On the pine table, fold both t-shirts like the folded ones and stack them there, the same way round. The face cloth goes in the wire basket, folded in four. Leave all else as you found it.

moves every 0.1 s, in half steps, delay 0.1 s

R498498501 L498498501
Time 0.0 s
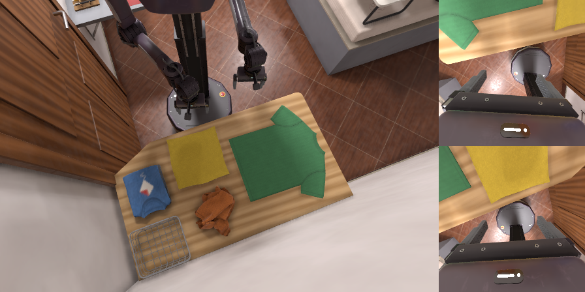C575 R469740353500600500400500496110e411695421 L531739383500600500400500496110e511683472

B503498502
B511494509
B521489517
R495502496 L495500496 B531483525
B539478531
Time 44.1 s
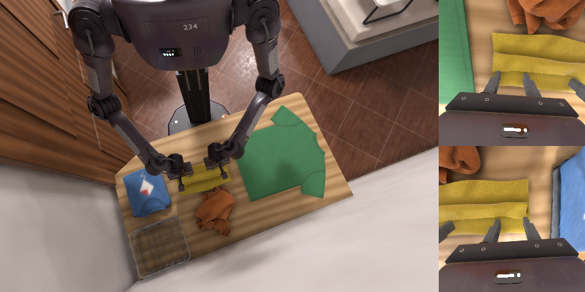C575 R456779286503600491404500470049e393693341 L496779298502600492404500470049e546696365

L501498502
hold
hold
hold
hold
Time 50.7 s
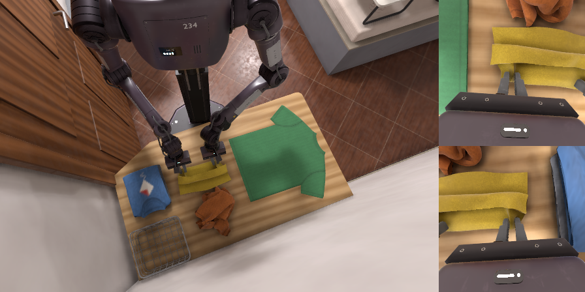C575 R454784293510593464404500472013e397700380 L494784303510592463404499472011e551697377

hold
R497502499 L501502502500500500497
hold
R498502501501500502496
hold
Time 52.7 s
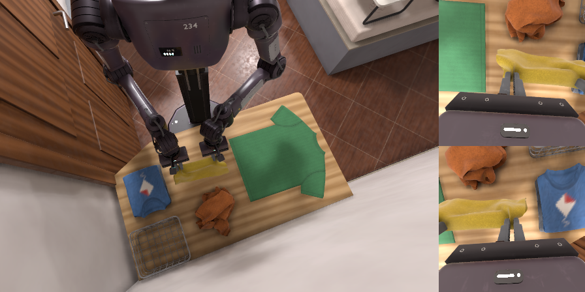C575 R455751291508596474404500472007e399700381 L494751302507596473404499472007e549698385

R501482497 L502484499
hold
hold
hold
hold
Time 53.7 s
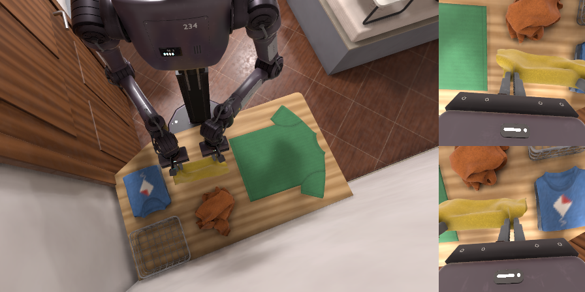C575 R455748290508597475404500472007e401701379 L495748301507596474404500472007e547698386

hold
hold
hold
hold
hold
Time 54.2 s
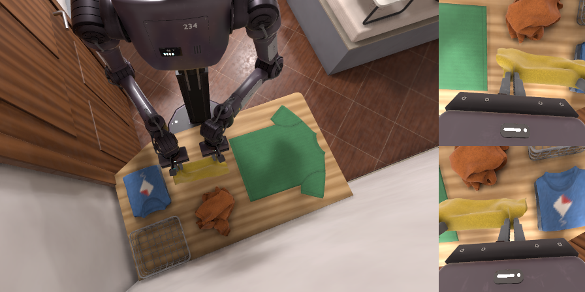C575 R455748290508597475404500472007e401701379 L495748301507596474404500472007e547698386

hold
R499508496 L502508496
R502520492 L503520493
R502530489 L503530491
R502536489 L504536492
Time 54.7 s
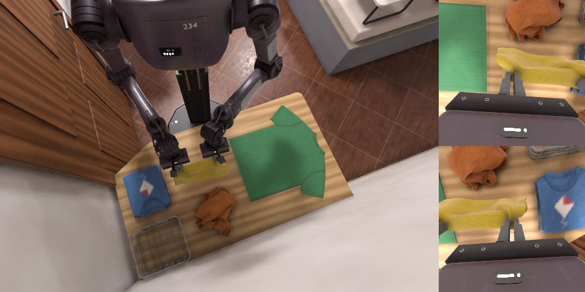C575 R455751289508597475404500472007e401701379 L495751300507596474404500473007e547699386

R501538497 L502538499
R497536507 L498538508
R493534519 L496536519
R491534530 L493534529
R489534534 L492534534500500500500
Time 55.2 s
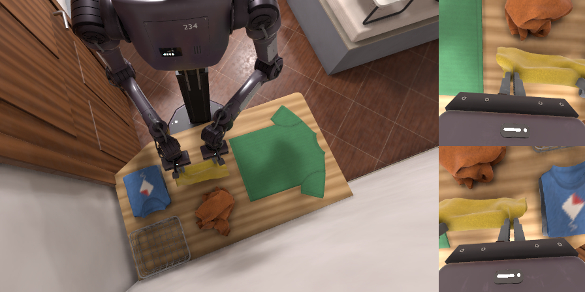C575 R455761291508597475404500472007e401701379 L494761302507596474404500472007e547698385

R489532534 L492532534
R489530531 L491532533
R489532531 L492532532
R489530531 L492532532
R489530531 L492532532e513496494
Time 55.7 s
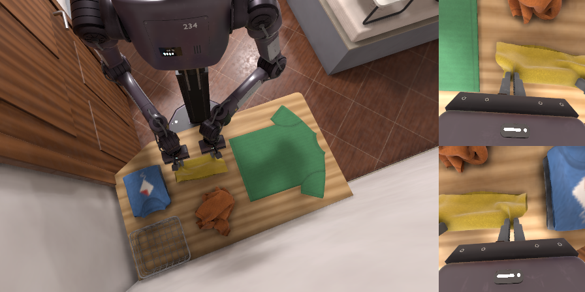C575 R453770299508597475404500472007e397699384 L492770310507596475404500472007e550697387

R489528531 L492530534
R489526534501502502500 L492528534
R490526535 L492528534
R489526534 L492526534
R487524535 L491524537500500500497
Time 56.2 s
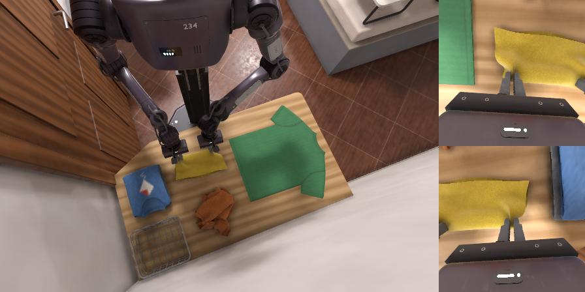C575 R450778308507597476404500472007e393698389 L489778319507596475404500472007e552697386

R489520534 L491524537
R491516530 L494518531
R493512522 L496512522
R496506512 L499506513
hold
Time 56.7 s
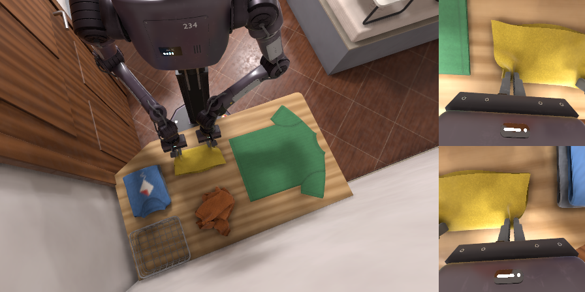C575 R448783315507597475404500472007e390696392 L487783326507596474404499472006e553696386

hold
R497502502
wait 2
R494502502500500500540 L505502504499500498540
R491502501501500502540 L508502504499500498540
R488504501501500502540 L512502504502500499540
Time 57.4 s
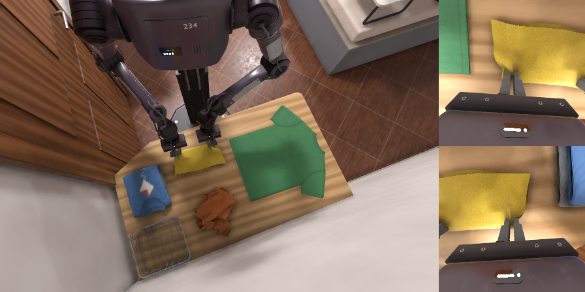C575 R448783315508597475404500472008e390695393 L487783326507596474404499472006e553696386

R486504497501500502540 L515502504502500499540
R483504497499500503540 L516502506501500497540
R489502498498500501535 L511500505499500498535
L504500502500500500500
hold
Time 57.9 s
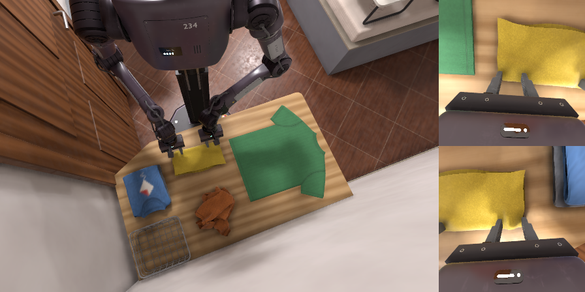C575 R445784315507597475404500472048e389695394 L490784327507596474404500472049e555696388

hold
hold
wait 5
R503500501
hold
R500498500
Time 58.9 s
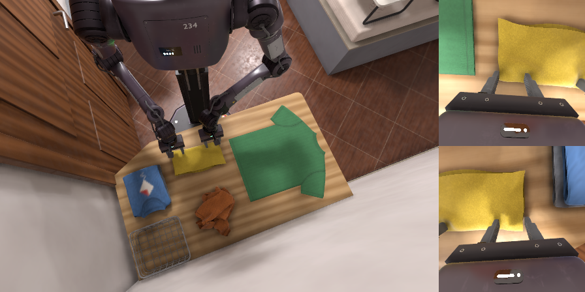C575 R445784315507597475404500472055e389695393 L490784327507596475404500472055e554696388

R498498501
hold
R501496502500500500505 L499496503
R506480501 L501484504
R511464502 L503470508
R518458502 L506454513
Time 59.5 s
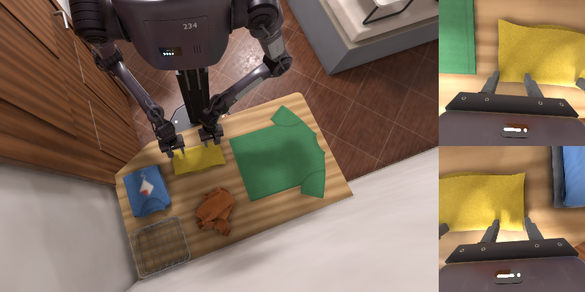C575 R446781314507597475404500472059e389695394 L490781327507596475404500472055e555695388

R524460503 L508444516
R526474499497500499500 L514442517500502500500
R525492498 L518444517
R526500499497500499500 L522446519499504498500
R526500499494502499500 L527448518499504498500
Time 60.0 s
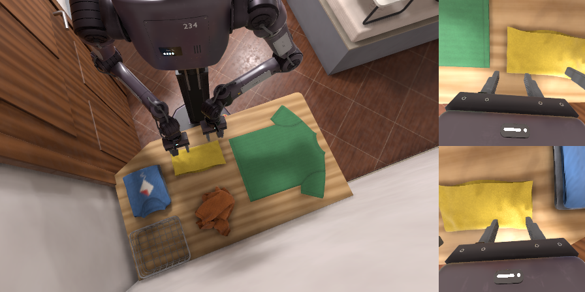C575 R452774314507596474404500472060e388695391 L494766332507596474404500474055e564691389

R523500499 L532450519500504500500
R523500499496500498500 L537452523
R526500499496500498500 L543452524500504500500
R526502499494500499500 L547452527
R527502497 L552456528501504497500
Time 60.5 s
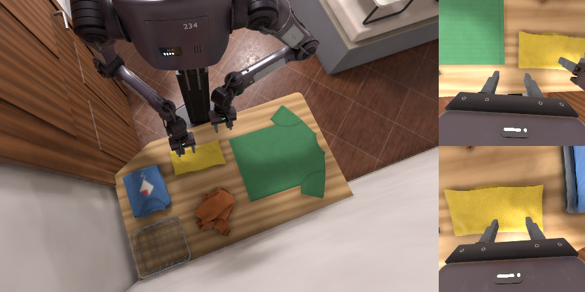C575 R460775313508595470404500473060e390697387 L504753337505596474403499477055e575681395

R524502496497500499500 L557458527
R523502494496500498500 L557464527500502500500e518438582
R519502497496500498500 L554468527498502501500e507434589
R516502499497502499500 L546476522500502500500e499446570
R509500499497502499500 L528486513e498468540
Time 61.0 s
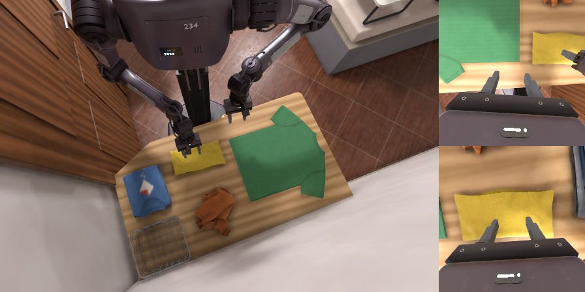C575 R466775312509594467404500473060e393699383 L519742345504596474402499480055e582665414

R504500499 L519492507501500497500e497482521
R502500499 L515492504e498484516
R502502499 L513494506e500484514
R503502501 L513494508e502484513
R503500501 L513492508500502500500e502482513
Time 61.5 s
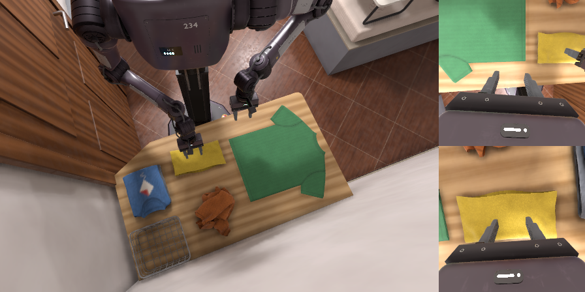C575 R468776311509594466404500474060e395699382 L525740346505597474402500481055e581658422

R503498501497500499500 L513492508e502482511
R503500501 L498492501497502502500e537474461
R502500499 L494494502498502504500e578454390
R505500497 L517498508502500499500e583430361
R508504497 L527500508504498495500e547448411
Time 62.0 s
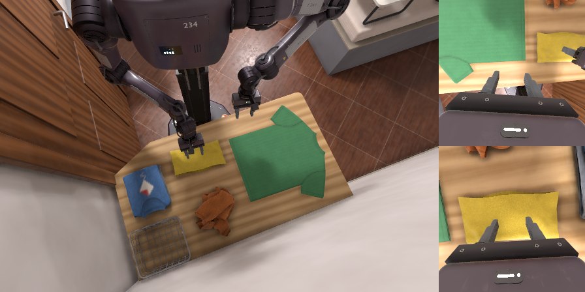C575 R469776311509593465403499474060e396700381 L527738348503596473402498483055e590650412

R509504499499500498500
R504500502 L498500508
hold
hold
hold
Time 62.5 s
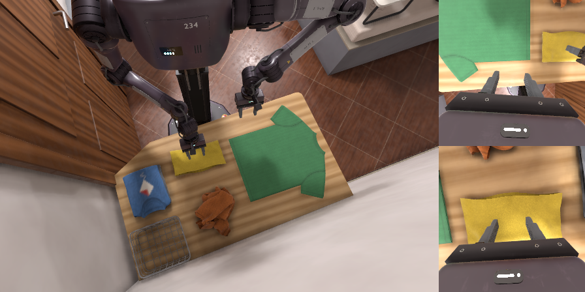C575 R471777311510593464404500474060e397700381 L530739349505597474402500482055e596643401

hold
hold
L497498502
L497498502
hold
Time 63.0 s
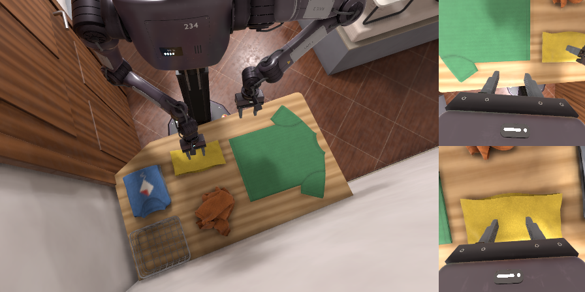C575 R471777311510593464403500474060e397700381 L530739348505597474402500482055e595643401

hold
hold
R497504499
R499510498 L497500502
R499516498
R498520497
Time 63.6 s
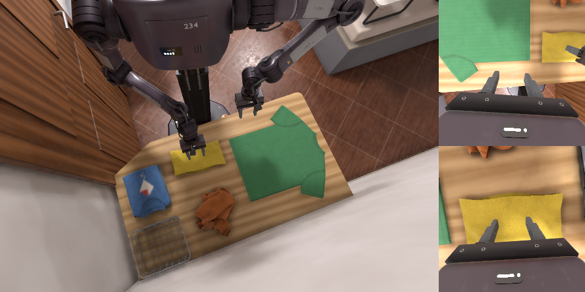C575 R471778310510593464404500474060e398700381 L530739348505597474402500482055e595644401

R499522496
R499522496
R501516497497500499500
R499510498
R497506499
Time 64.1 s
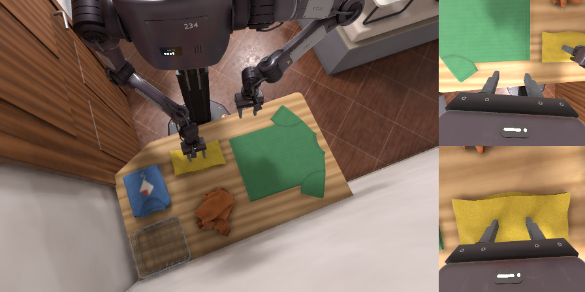C575 R471784309510593464404500474060e400701380 L530739348505597474402500482055e595644401

hold
hold
hold
R498502501500500500492
hold
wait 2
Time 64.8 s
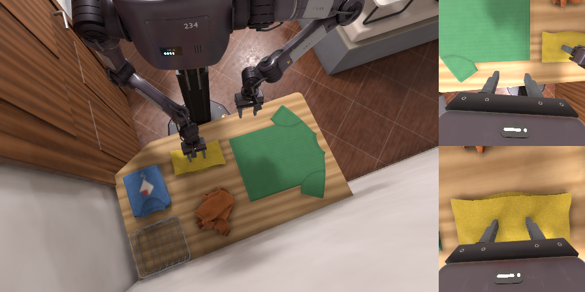C575 R471784309510593463403500474060e400701380 L530739348505597474402500482055e595644401

hold
R497502502500500500492
hold
R497502502500500500492
hold
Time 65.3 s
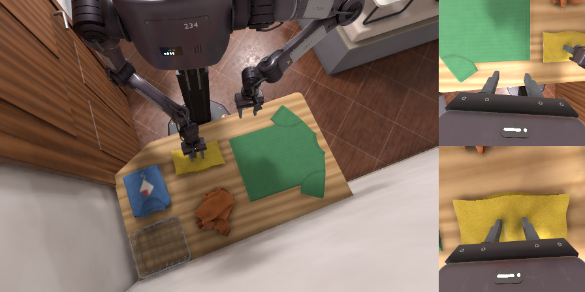C575 R471784309510592463403500474044e400701380 L530739348505597474402500482055e595644401

R497502502501500502492
hold
R497502502
hold
hold
R497502502500500500492
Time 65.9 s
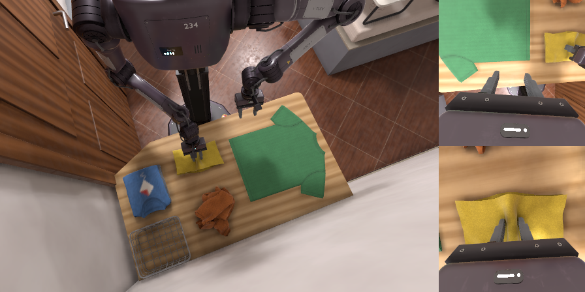C575 R471784309509593463403499474029e401701380 L530739348505597474402500482055e595644401

hold
R497502502500500500492
hold
R497502502500500500493
hold
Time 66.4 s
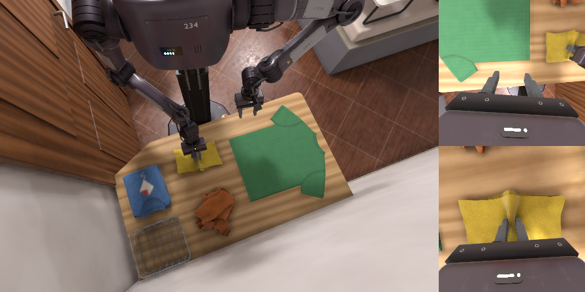C575 R471784309509593463404500474014e401701380 L530739348505597474402500482055e595644401

hold
hold
R497502502500500500494
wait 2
R497500502
R497490502
R497476502
R497460502
R497448502
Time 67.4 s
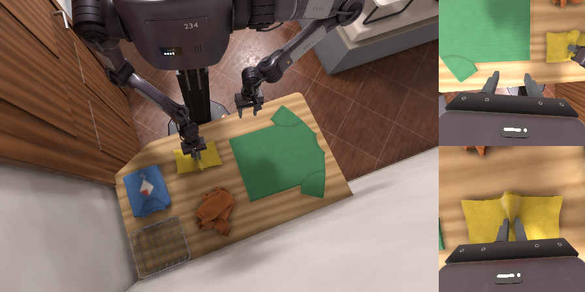C575 R471782309510593463404500474013e399700380 L530739348505597474402500482055e595644401

R498444501
R499444503
R499442503
R498444501
R498444501
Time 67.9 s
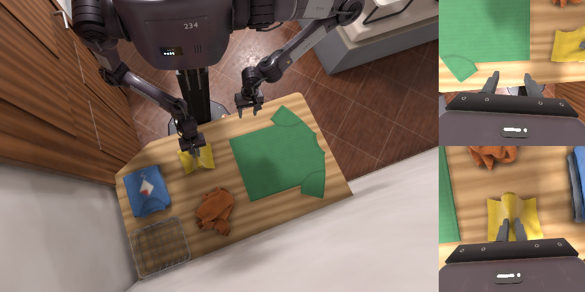C575 R471767309510593463403500474013e395700379 L530739348505597474402500482055e595644401

R498444501
R498444501
R498446501
R498456501
R497468499
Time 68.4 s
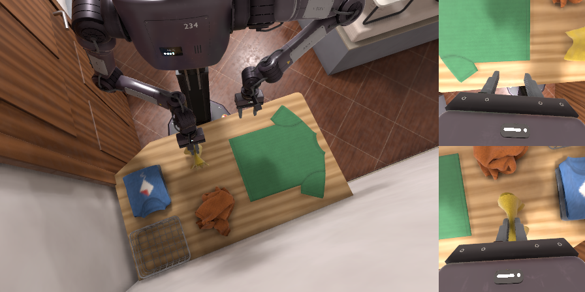C575 R471751309510593463404500474013e390698370 L530739348505597474402500482055e595644401

R498482501
hold
hold
hold
hold
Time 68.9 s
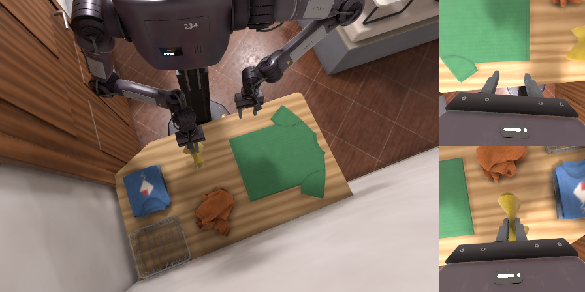C575 R471747309509593463404500474013e388698365 L530739348505597474402500482055e595644401

hold
hold
hold
hold
hold
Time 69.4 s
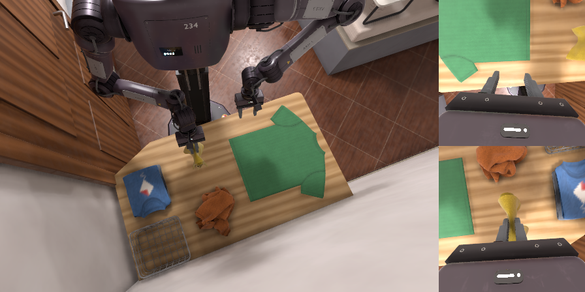C575 R471747309510593463403500474013e388698365 L530739348505597474402500482055e595644401

hold
hold
hold
hold
hold
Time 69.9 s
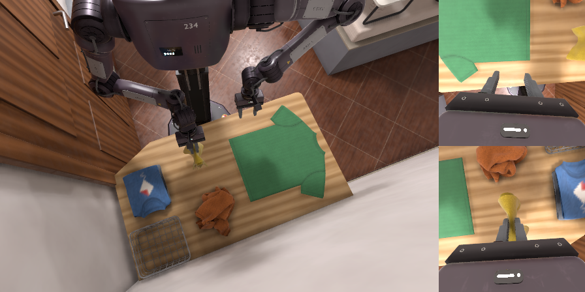C575 R471747309510593463404500474013e388698365 L530739348505597474402500482055e595644401

hold
R496490486
R493480471
R492472455500498500500
R490466442
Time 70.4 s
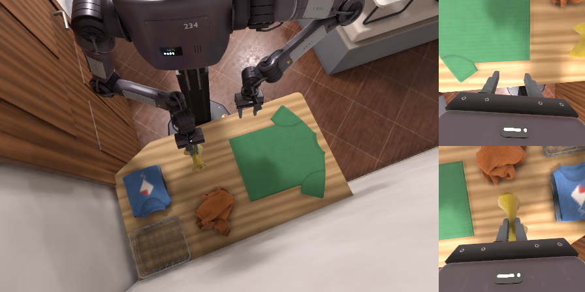C575 R471745306509593463404499474013e389698366 L530739348505597474402500482055e595644401

R490464435497500499500
R492470433
R491478432497498499500
R491486432
R492492433497498499500
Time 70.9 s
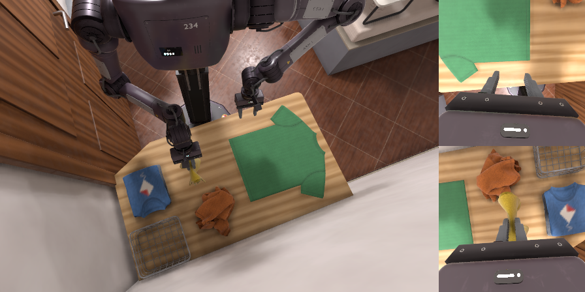C575 R469737288510592463404499472013e399700366 L530739348505597474402500482055e595644401

R493496432
R492498431497498499500
R492498431496498498500
R493498432496498498500
R495498431497498499500
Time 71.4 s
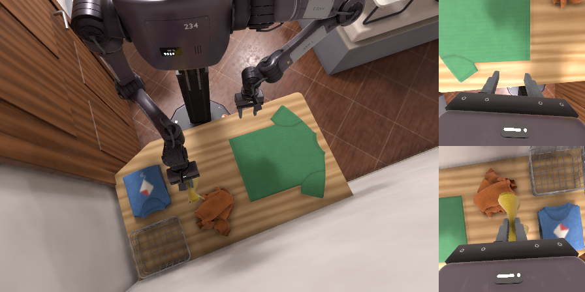C575 R467737268512592461404500471013e413701363 L530739348505597474402500482055e595644401

R494500430497496499500
R494500430
R496500428497498499500
R496502428497498499500
R496504428497498499500e522476442
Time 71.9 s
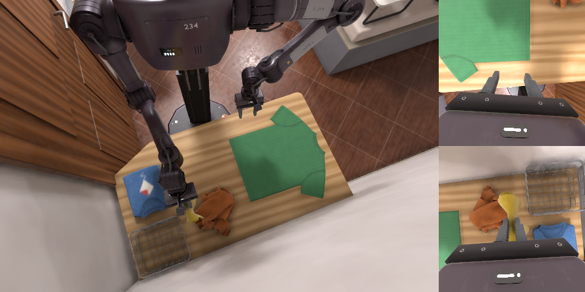C575 R466737248513591460405500468013e424698352 L530739348505597474402500482055e595644401

R497504427497498499500e515474440
R496504426497498499500
R496506428497498499500
R498504443
R498502461497500499500
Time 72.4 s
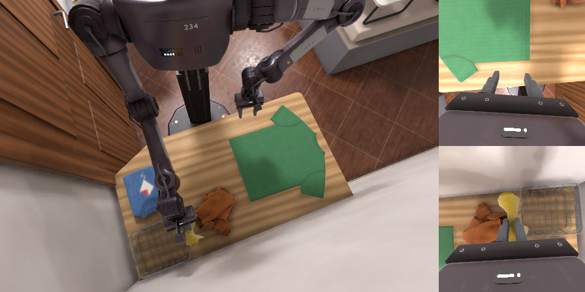C575 R466739227514590459406499466013e430690335 L530739348505597474402500482055e595644401

R497500481
R496498498499500498500
hold
hold
hold
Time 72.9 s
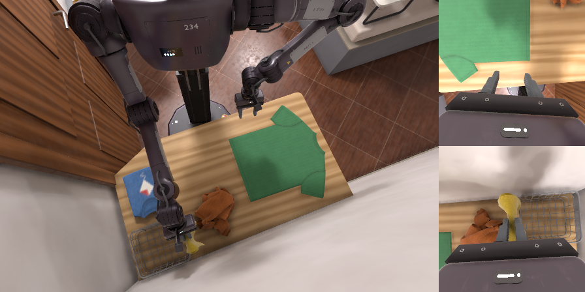C575 R466740221515590459406500466013e431687331 L530739348505597474402500482055e596644401

L498500501
hold
R496498501
hold
hold
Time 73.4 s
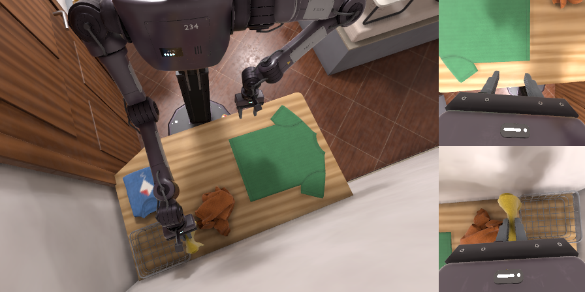C575 R466740221515590459406500466013e431687331 L530739348505597474402500482055e595644401

hold
hold
hold
hold
hold
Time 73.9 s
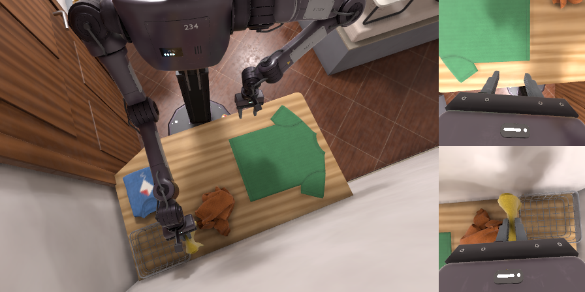C575 R466740221515590459406500466013e431687331 L530739348505597474402500482055e595644401

hold
hold
hold
hold
hold
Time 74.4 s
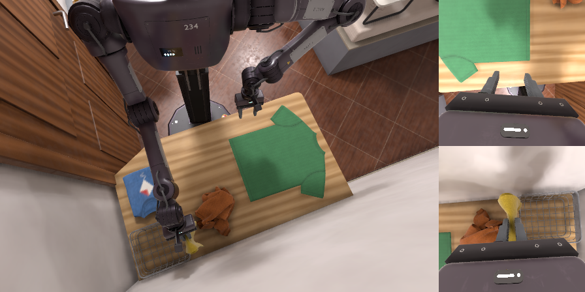C575 R466740221515590459406500466013e431687331 L530739348505597474402500482055e595644401

hold
hold
hold
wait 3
R498496504 L498504504
Re499506496 L498510504e500510500
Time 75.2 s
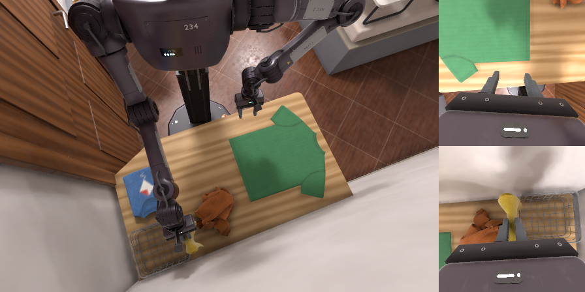C575 R466740221515590459406500466013e431687331 L530739348505597474402500482055e595644401

Re499514496 L498516504e502516499
R498498501e501520494 L498520504e500522500
Re501524494 L498524504e499528503
Re501528494 L498530504e499534503
R497496502e501532494 L498534504e499538503
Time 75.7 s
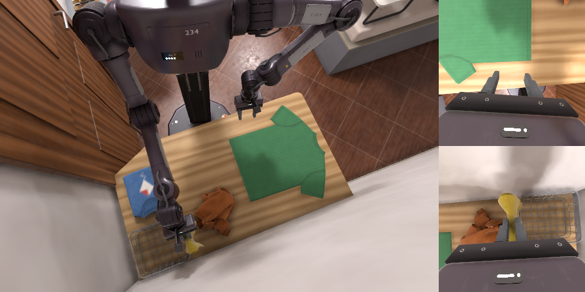C575 R466740221515590459406500466013e430692331 L530745348505597474402500482055e595648401

Re500534493 L498536504e498540501
Re499534491 L497538502e498542501
Re501532490 L497540502e499542503
Re502532492 L498542504e498542504
Re503532491 L498542504e498542504
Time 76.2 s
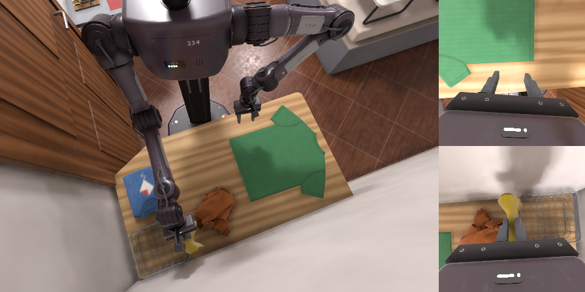C575 R466740221515590459406500466013e430702330 L530755348505596474402500482055e595659401

Re502532489 L498540504e499542503
Re499532488 L498538504e499540503
Re499530488 L498534504e500538500
R498498501e502528489 L498530504e500534500
Re503522491 L498526504e500530500
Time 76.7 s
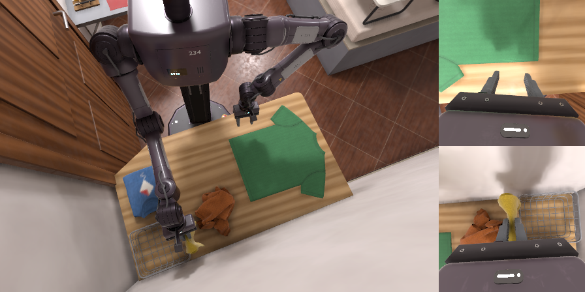C575 R466740221515590458406500466013e430711328 L530766348505597474402500482055e595670401

Re502516492 L498522504e499524503
Re501510494 L498516501e498520504
R497500502 L498512504e498516504
L498506504
hold
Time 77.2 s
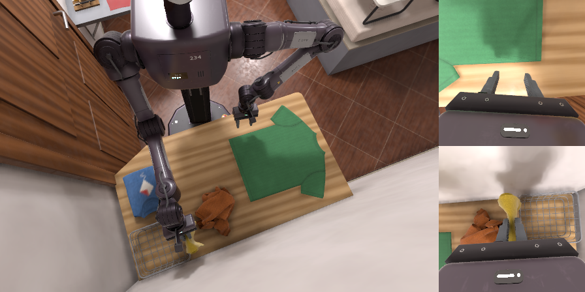C575 R466740221515590459406500466013e430716327 L529771348505597474402500482055e595675401

hold
hold
hold
R497500502
R491506501
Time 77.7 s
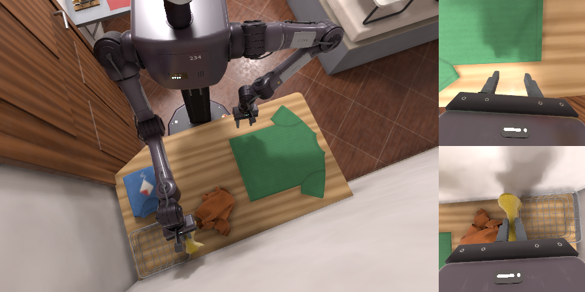C575 R466740221515590459406500466013e430716327 L530771348505597474402500482055e595676401

R486514500
R479522497
R472528494
R471530496
R471530496
